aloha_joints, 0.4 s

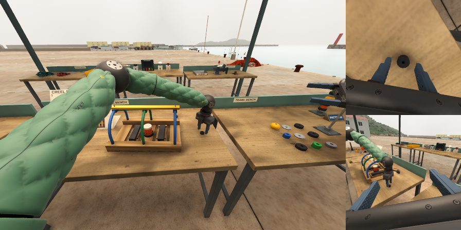R joints -7 61 47 106 -50 69 -58, 585 -656 355, 63 77 -7, 76 -60 26, 110. L joints 106 -3 -117 81 -68 67 20, 754 -261 36, 0 1 -100, -82 -57 0, 52. Torso joints 532. Base. Head -4 31. Camera 150 -15 534, 85 -6 -52, -7 -100 -1
[1.852, -0.047, -2.036, 1.408, -1.192, 1.166, 0.343, 0.47, -0.119, 1.060, 0.813, 1.857, -0.877, 1.210, -1.017, 1.00, 0.532, 0.000, 0.000, 0.000, -0.073, 0.539]

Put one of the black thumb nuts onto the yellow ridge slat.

[1.831, -0.048, -2.048, 1.410, -1.214, 1.139, 0.352, 0.47, -0.120, 1.060, 0.814, 1.858, -0.877, 1.210, -1.017, 1.00, 0.532, 0.000, 0.000, 0.000, -0.071, 0.538]
